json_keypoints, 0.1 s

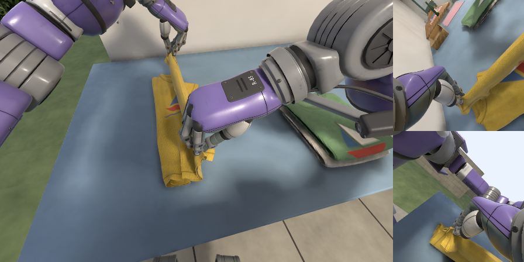R 342 -6 111, 6 30 -95, -21 94 28, 0, tips 16 39 125, 22 50 126, 8 50 126, -13 47 122. L 699 76 111, 24 20 -95, -22 96 15, 0, tips 13 -40 125, 23 -50 126, 6 -49 126, -13 -47 121. Base. Head 0 52. Camera 207 0 325, 62 0 -79, 0 -100 0
{"right": {"points": [334.7, -41.0, 225.6, 343.9, -14.9, 108.4, 339.6, 3.8, 113.9], "thumb": [15.8, 38.8, 125.1], "index": [22.1, 50.3, 125.7], "middle": [8.2, 50.2, 126.0], "ring": [-12.6, 47.1, 122.1]}, "left": {"points": [670.9, 51.5, 224.7, 697.2, 85.4, 112.2, 701.6, 66.1, 109.2], "thumb": [12.9, -39.8, 125.2], "index": [22.5, -50.2, 125.7], "middle": [5.6, -49.3, 125.7], "ring": [-12.6, -46.8, 121.4]}, "base": [0.0, 0.0, 0.000], "head": [-0.001, 0.907]}

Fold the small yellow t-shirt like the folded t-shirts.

{"right": {"points": [342.4, -54.7, 210.7, 346.1, -24.0, 94.4, 341.9, -5.3, 100.9], "thumb": [19.8, 76.3, 105.4], "index": [18.3, 28.2, 115.1], "middle": [5.0, 39.1, 120.0], "ring": [-12.6, 47.0, 122.0]}, "left": {"points": [674.1, 38.7, 210.6, 699.6, 76.2, 99.0, 703.9, 57.0, 95.4], "thumb": [20.3, -78.3, 105.0], "index": [18.1, -28.5, 115.2], "middle": [5.3, -38.5, 120.1], "ring": [-12.6, -46.7, 121.4]}, "base": [-0.1, -0.2, 0.000]}
